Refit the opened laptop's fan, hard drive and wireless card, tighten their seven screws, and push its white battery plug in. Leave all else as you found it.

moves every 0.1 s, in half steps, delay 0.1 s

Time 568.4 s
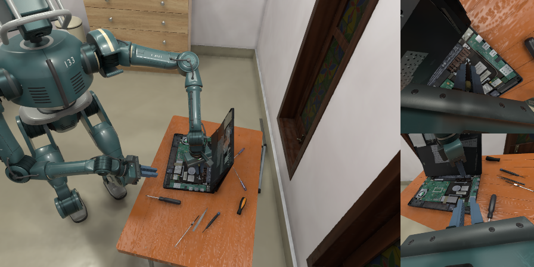C544 R465730425586547522525500403013e342709409 L509747438511599499406510468009e493645497

hold
hold
hold
L500500500496456500500
L498500499490410502500e500500500
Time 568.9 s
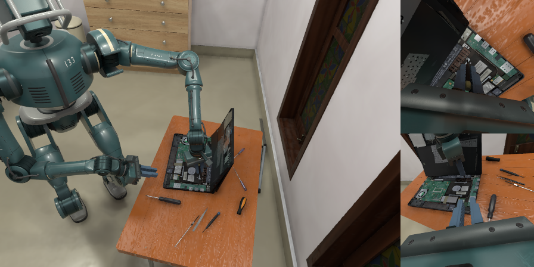C544 R465730425586547523525500403013e342709409 L509746438511599499410509458009e493645497

L498500499488388501500
L499500497488388501500
L498500499488388501500
L500500500487388500500e500502500
L501500498487388500500
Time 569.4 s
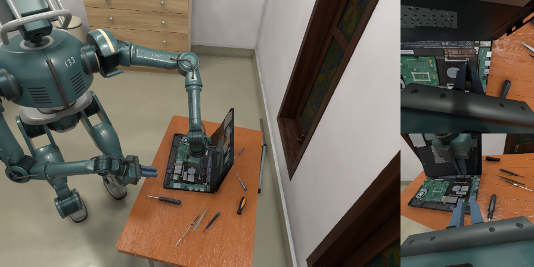C544 R465730425586547522525500403013e342709409 L509746438510599499487500401009e493646498

L501500498488386501500
L500500500488386501500
L501500498488386501500e499504502
L501502498487386500500
L501504498488386501500
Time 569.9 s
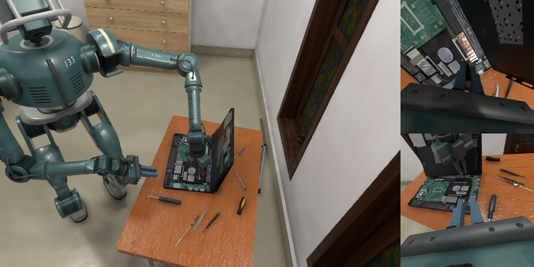C544 R465730425586547523525500403013e342709409 L509746437511599499578491438009e493647498

L502504501488386501500e499502502
L503504499488402501500
L500506500497480501500
L499506502507566499500
L497506501512610499500e500498496
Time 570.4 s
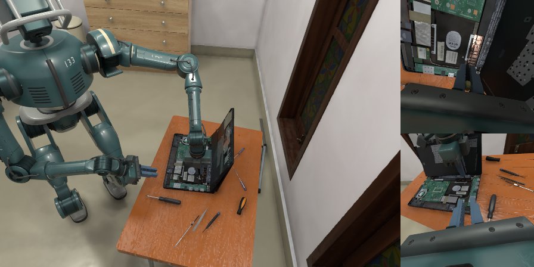C544 R465730425586547522525500403013e342709409 L509747437510599499596490472009e493648498

L499504502513620500500
L499504502513622500500e502492492
L499504502514622498500
L499504502514622498500
L499504502513622500500
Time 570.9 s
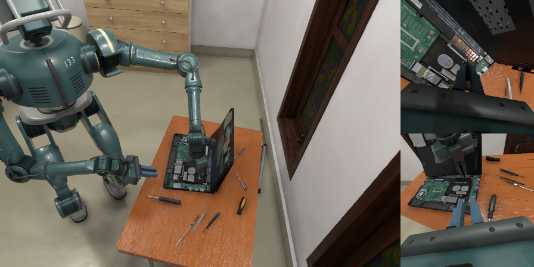C544 R465730425586547522525500403013e342709409 L509747437511599499520497402009e493647497

L501504503513622500500e501494494
L501504503512614499500
L501504503507574499500
hold
hold
